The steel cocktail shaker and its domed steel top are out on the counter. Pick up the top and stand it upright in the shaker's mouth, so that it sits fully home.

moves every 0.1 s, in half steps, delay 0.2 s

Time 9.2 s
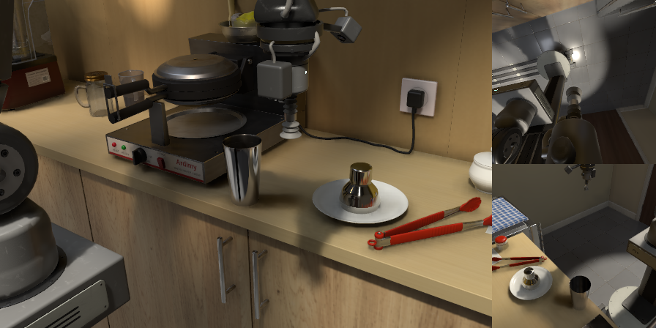C524 R512555390500600500580500440040e429482405

hold
R502502507
R507508520
R518514542
R527522563
R534528579
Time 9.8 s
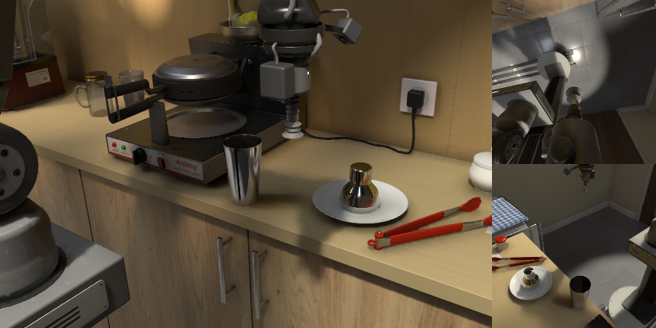C524 R513556392500600500580500440040e430482406

R539532590
R540534595
R540534595
R540532593
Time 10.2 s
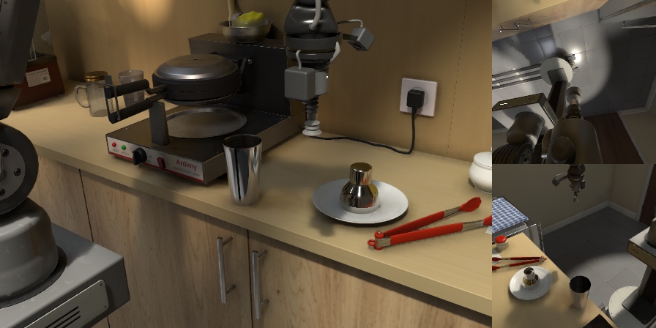C524 R520562409500600500580500440040e438486416

R540532593
R540534595e537542557
R540534595e537546557
R542534595
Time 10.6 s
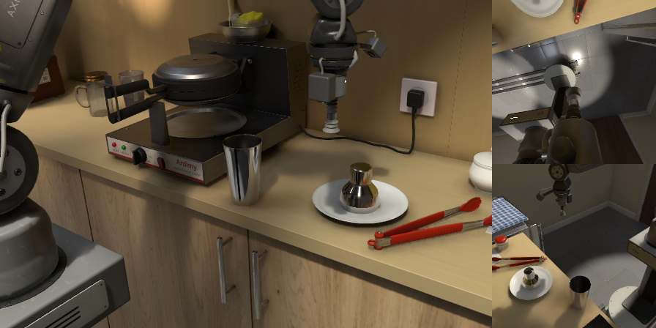C524 R530569430500600500580500440040e447493428

R540532593
R540534593
R540536593
R540540593
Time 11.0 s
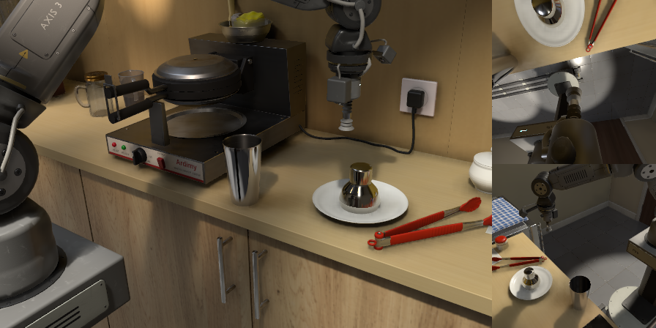C524 R540578453500600500580500440040e456504440

R539542590
R536544584
R531548574
R522544551
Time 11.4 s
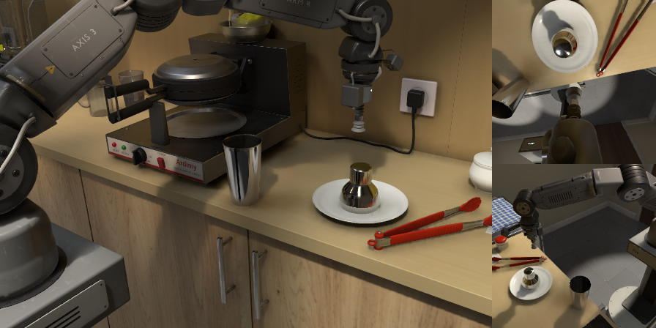C524 R548585471500600500580500440040e466519447

R513536528
R505520512
hold
R500502500
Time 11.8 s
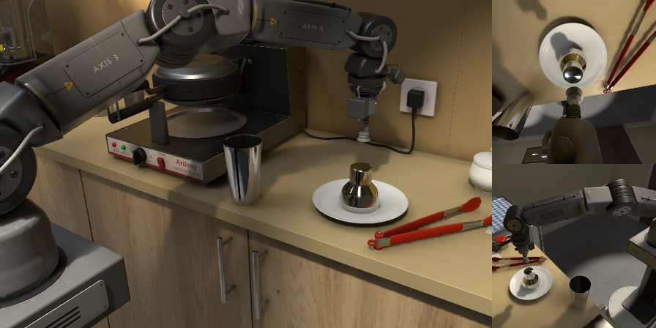C524 R553595483500600500580500440040e473534450

hold
R500500500500500500460
R498508500
R498522500
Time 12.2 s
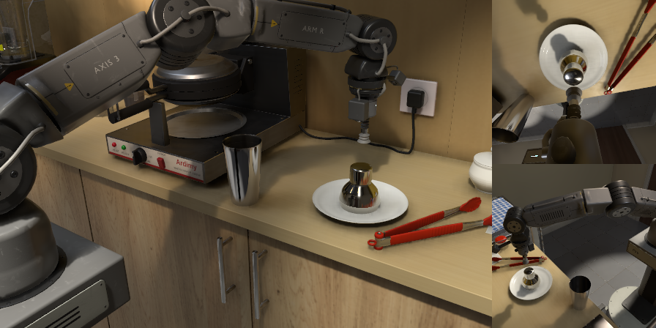C524 R553596483500600500580500440040e474535450

R498536500
R498544500e497516512
R500540500
R500532500
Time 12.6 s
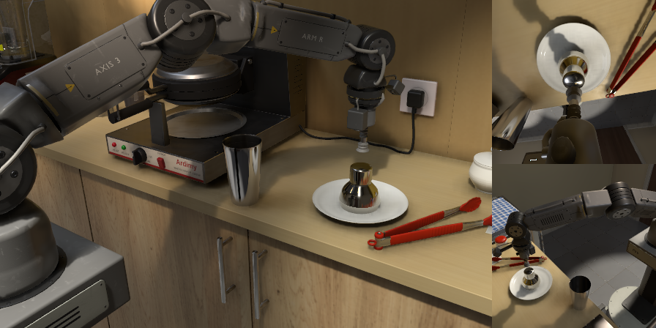C524 R553602483500600500580500440040e474536450

R500524498
R500518500
R500512500
hold
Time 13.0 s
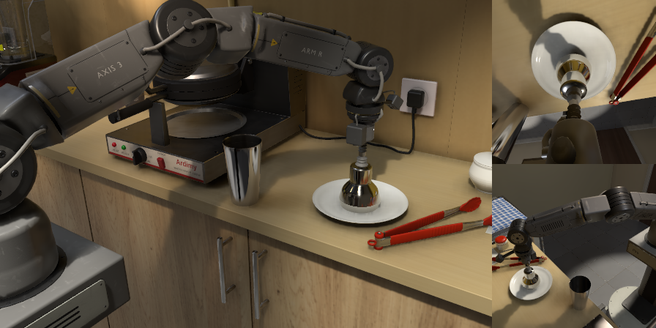C524 R553608483500600500580500440000e474539452

hold
R500494500
R500478500
R500450500
R498428500
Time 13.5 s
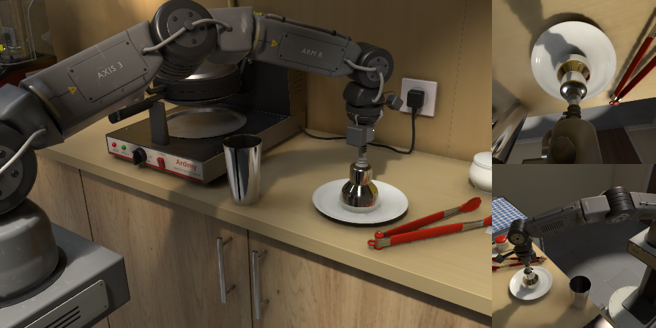C524 R553608483500600500580500440000e474539452

R491412502
R483404504
R469404507
R459410508
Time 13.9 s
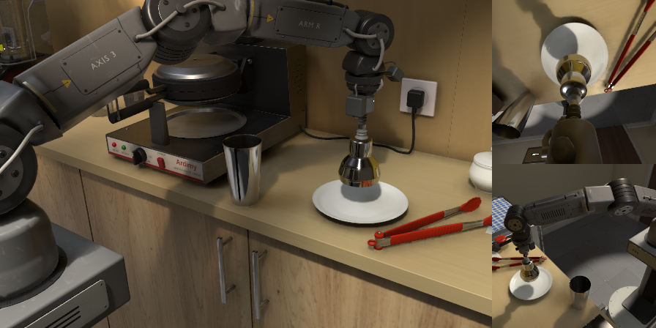C524 R552591483500600500580500440000e472532450

R443422512
R428434515e432436507
R416452516e422438507
R407472517
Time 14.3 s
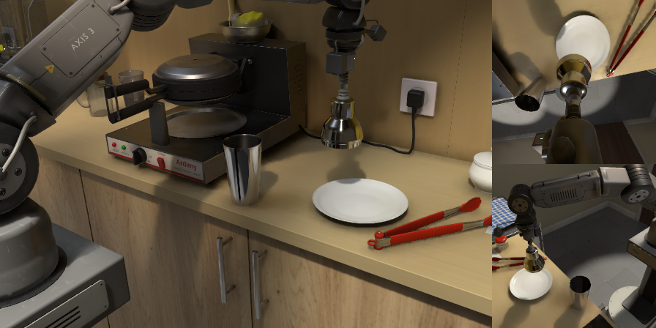C524 R541573486500600500580500440000e463519450

R404486519
R402494520
R402500520
R402502518
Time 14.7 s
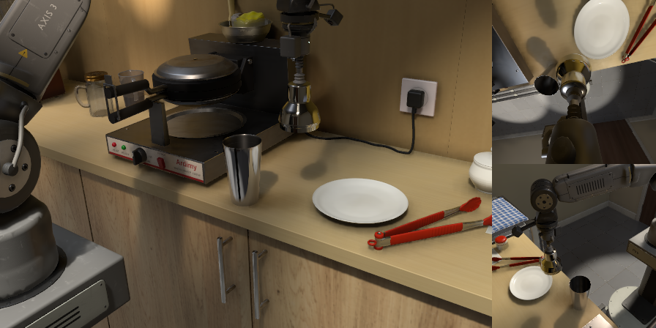C524 R521567490500600500580500440000e446506450

R413506517
R426512514
R452518509
R476520504
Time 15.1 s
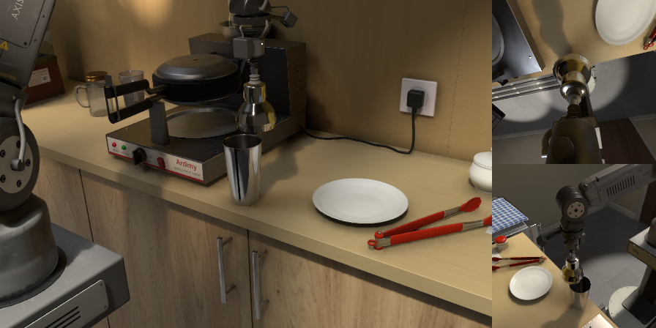C524 R500568494500600500580500440000e432497447

R493512502
hold
hold
hold
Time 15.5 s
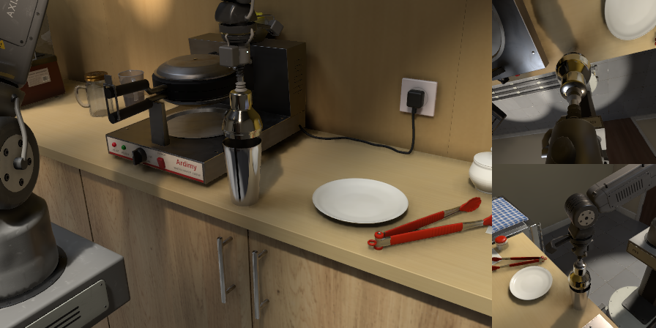C524 R495572495500600500580500440000e428496446

R498508500e494504507
R497516497
R499518498
R500518498
R500518500
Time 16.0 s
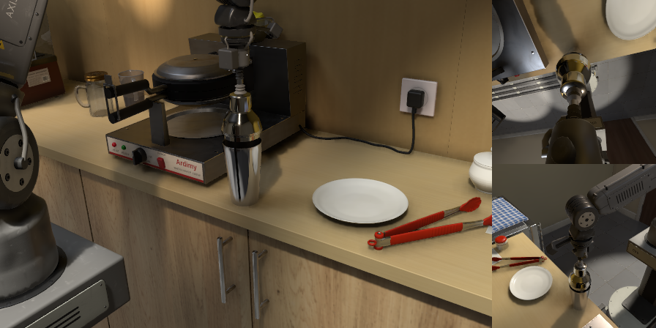C524 R495574495500600500580500440000e428497447

R500516500
R500518500
R500524500
R500528500
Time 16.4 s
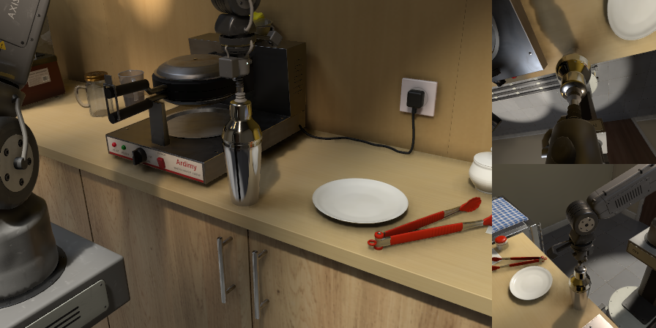C524 R495577495500600500580500440000e428497448

R500532500
R500538500
R500536500
R500534500
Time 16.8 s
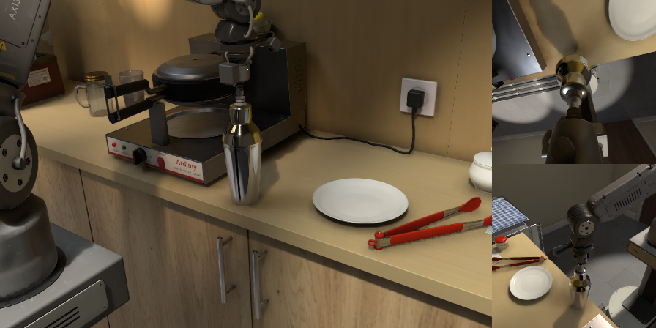C524 R495580495500600500580500440000e429498449

hold
hold
R500528500498500501530
R500520500
R500512500
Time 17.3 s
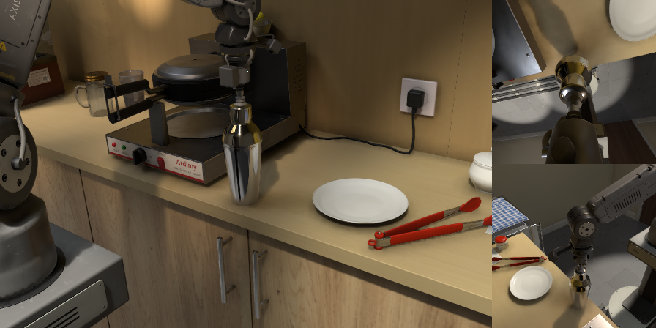C524 R495581495500600501580500440000e429498449

R500498500
R500474500
R500448500
R500428500
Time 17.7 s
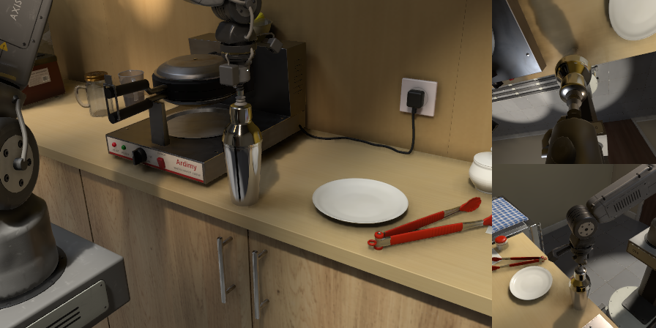C524 R495580495500600500580500440040e429498448

R500420500
R500434500
R500456500
R500480500
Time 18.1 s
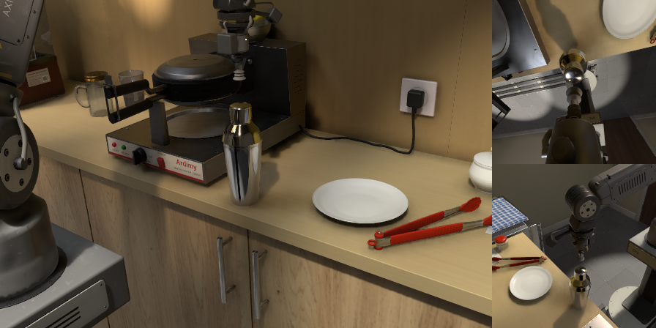C524 R495566495500600500580500440040e427495444

R500494500
R500500500
hold
hold
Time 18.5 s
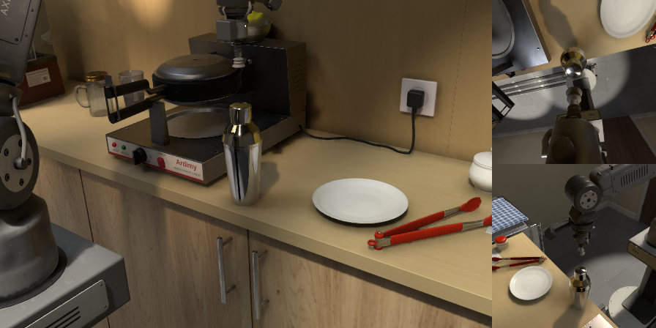C524 R495560495500600500580500440040e427494442

hold
hold
hold
hold
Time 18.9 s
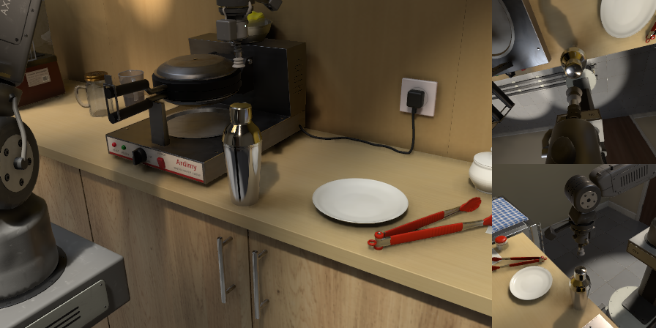C524 R495560495500600500580500440040e427494442

hold
hold
hold
hold
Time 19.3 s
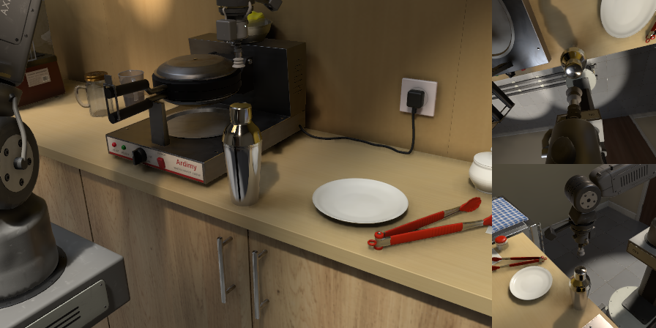C524 R495560495500600500580500440040e427494442

done
